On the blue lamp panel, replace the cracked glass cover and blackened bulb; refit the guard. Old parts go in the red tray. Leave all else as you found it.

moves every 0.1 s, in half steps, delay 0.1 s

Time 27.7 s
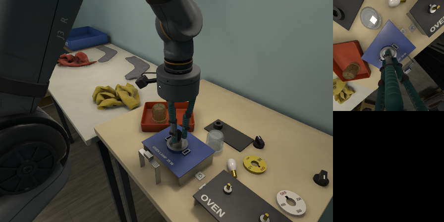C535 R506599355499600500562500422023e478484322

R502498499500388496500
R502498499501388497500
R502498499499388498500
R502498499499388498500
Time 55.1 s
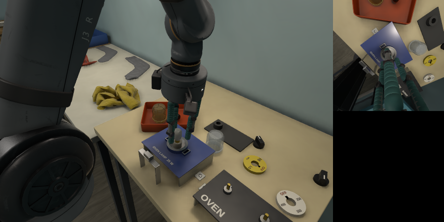C535 R506597354494600506558498582041e485483316

R500502500496394490500
R500502500496410493500
R500500500497436495500
R500500500498464497481
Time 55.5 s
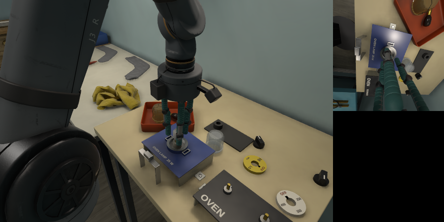C535 R506598354498600501483499599041e485483317

R500500500499486498500
hold
hold
hold
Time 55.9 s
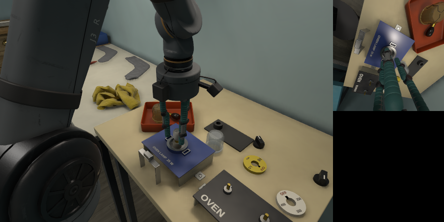C535 R506598355500600500467500594040e484483317

hold
hold
hold
hold
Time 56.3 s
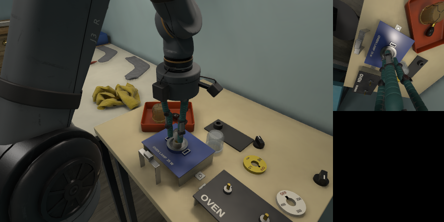C535 R506598355500600500467500594024e484483317

hold
R500500500500528500494
R500500500500560500500
R500500500501588502500e489498509
R500502500501606502500
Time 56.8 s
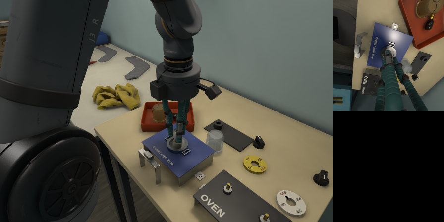C535 R506598354500600500488500599024e484483317

R500502500500614500505
R500502500499614503504
R502502499501616502500
R502502499501616502500
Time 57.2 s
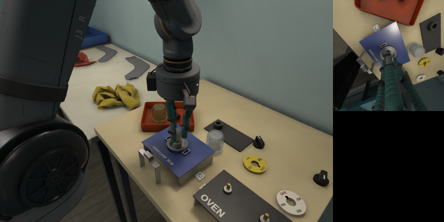C535 R506598355500600500565500576024e482483319

R502502499501616502500
R502502499501616502500
R502502499501614502500
R502502499501614502500
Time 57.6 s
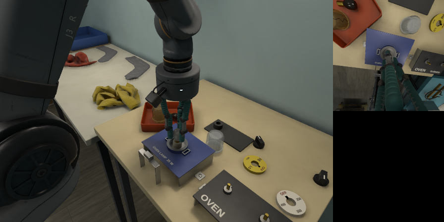C535 R506598355500600500600500499024e479483321

R502502499501616502500
R501502497501616502500
R501502497500614500500
R501502497500614500500
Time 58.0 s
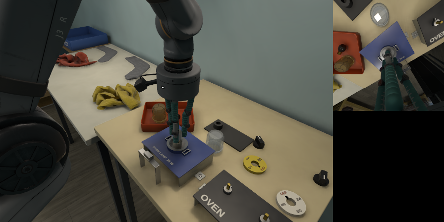C535 R506598355499600500564500423023e478484322

R501502497500616500500
R501502497500616500500
R501502497501616502500
R501502497501614502500
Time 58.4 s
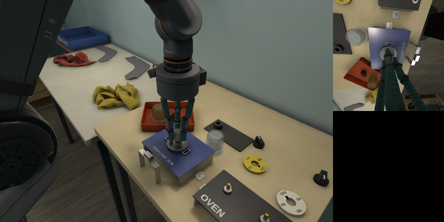C535 R506598355500600500483500401023e475485323

R501502497501616502500
R501502497501616502500
R501502497501616502500
R501502497499616503500
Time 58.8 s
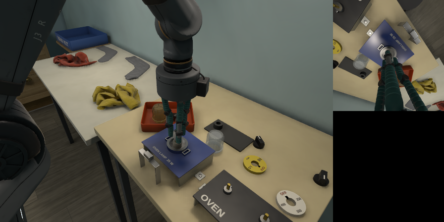C535 R506598355500600500414500449023e473486323

R501502497499616503500
R501502497501612502500
R501502497500596500500
R501500497501576502500
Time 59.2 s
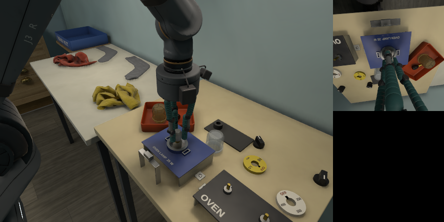C535 R506598355500600500405500532023e472487324

R501500497501542502500
R501500497500514500500
hold
hold
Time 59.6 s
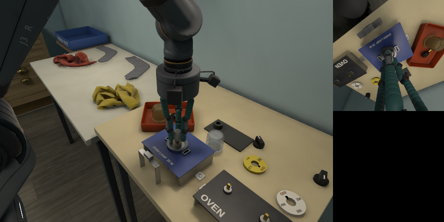C535 R506598355500600500422500563023e471487324

R500500500500500500500
hold
hold
hold
R501500497500468500510
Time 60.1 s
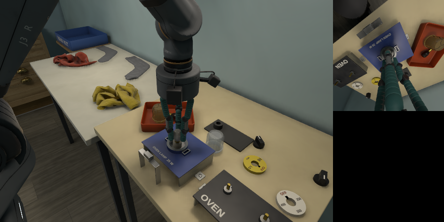C535 R506598355500600500423500564023e471488324

R501500497500436500509
R501500497500410500500
R501500497500392500500
R501502497499384498500
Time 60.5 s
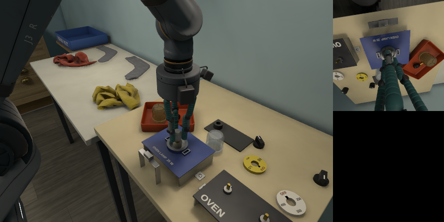C535 R506598355500600500402500518023e472487324

R501502497499382498500
R500500500500380500500
R501500502500382500500
R501500502500382500500
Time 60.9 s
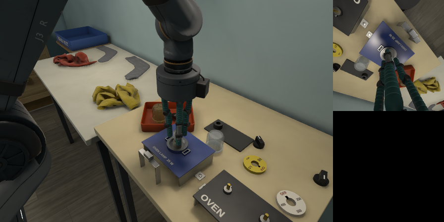C535 R506599354500600500424500435032e474486324

R500500500500384500500
R500500500500384500500
R500500500500384500500
R500500500500384500500
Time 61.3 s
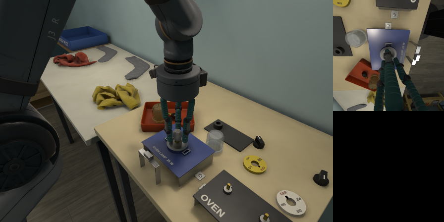C535 R506599355500600500501500400032e476485323

R500500500500384500500
R500500500500382500500
R500500500500384500500
R500500500500384500500
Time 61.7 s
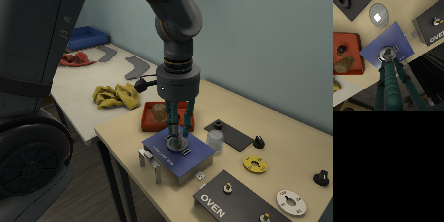C535 R506599355500600500578500437032e479484322

R500500500500384500500
R500500500500384500500
R500500500500384500500
R500500500500382500500
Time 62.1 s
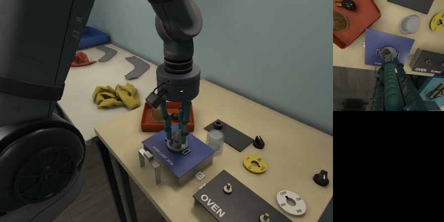C535 R506599355500600500598500519032e481483320

R500500500500386500500
R500500500500404500500
R500500500500430500487
R498500501500486500500
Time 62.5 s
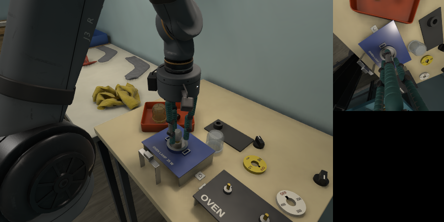C535 R506599354500600500557500582032e483483319

R500500500500544500500
R500500500500586500500e487498509
R502502499500608500500
R502502499500616500500
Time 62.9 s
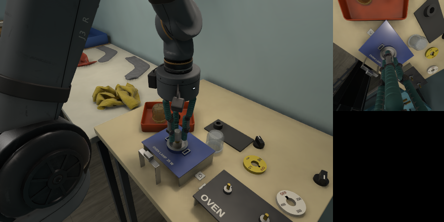C535 R506599355500600500583500555024e482483319

R502502499501618502495
R502502499501618502500
R502502499501616502500
R502502499501616502500
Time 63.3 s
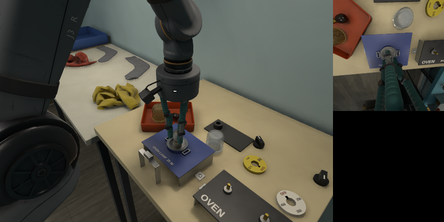C535 R506599355500600500596500471023e480484321

R501502497500616500500
R501502497500618500500
R501502497500618500500
R501502497500616500500
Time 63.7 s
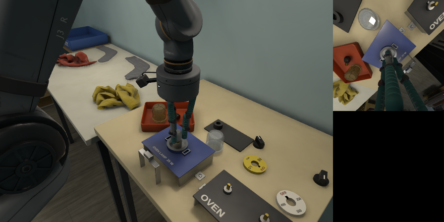C535 R506599355500600500539500408023e478484322

R501502497500616500500
R501502497501618502500
R501502497501618502500
R501502497500616500500
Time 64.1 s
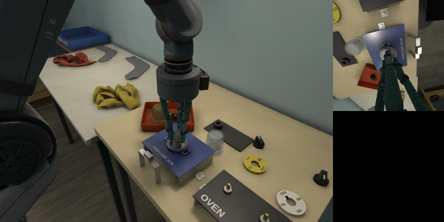C535 R506599355500600500454500411023e476485323

R501502497500616500500
R501502497501616502500
R501502497501616502500
R501502497501618502500
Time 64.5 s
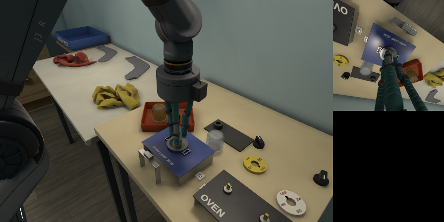C535 R506599355500600500402500478023e474486324

R501502497501614502500
R501500497501596502500
R501500497500576500500
R501500497500542500500
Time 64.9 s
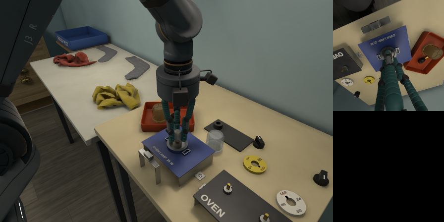C535 R506599355500600500415500553023e472487324

R501500497500514500500
hold
hold
R500500500500500500500
hold
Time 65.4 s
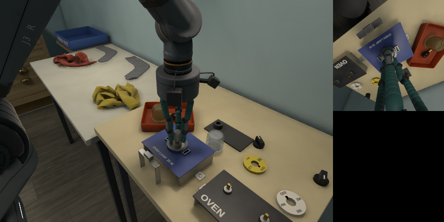C535 R506599355500600500422500563023e472487324

hold
hold
R501500497500470500510
R501500497500438500509
R501500497500410500500
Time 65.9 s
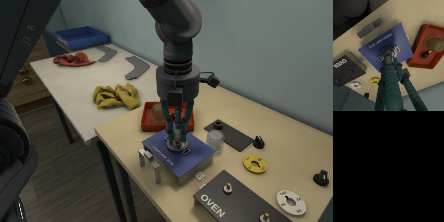C535 R506599355500600500418500557025e472487324

R500500500499392498500
R501500502499384498500
R500500500500384500500
R500500500500382500500
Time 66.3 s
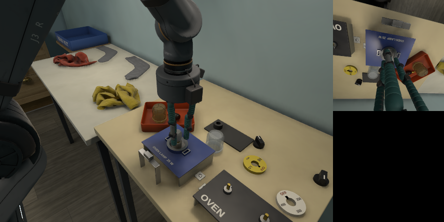C535 R506599354500600500401500485032e474486324

R500500500500382500500
R500500500500382500500
R501500502500384500500
R500502500500386500500
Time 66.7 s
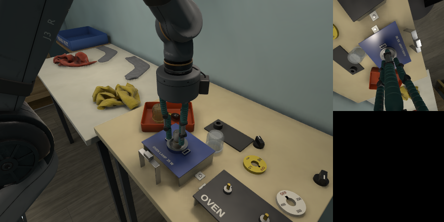C535 R506599354500600500450500414032e476485323

R500502500500384500500
R500500500500384500500
R500498500500384500500
R500500500500382500500
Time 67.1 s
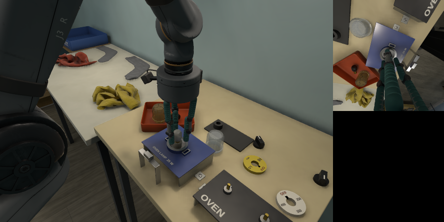C535 R506599354500600500533500406032e478484322

R500500500500384500500
R500500500500384500500
R500500500500382500500
R500500500500384500500
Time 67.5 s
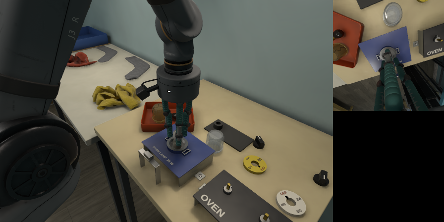C535 R506599355500600500594500466032e481484321

R500500500500384500500
R500500500500384500500
R498500501500386500500
R498500501500402500500
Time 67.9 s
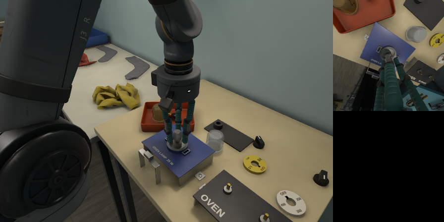C535 R506599354500600500587500550032e483484319

R500500500500430500487
R500502500500486500500
R500502500500544500500
R500500500500586500500
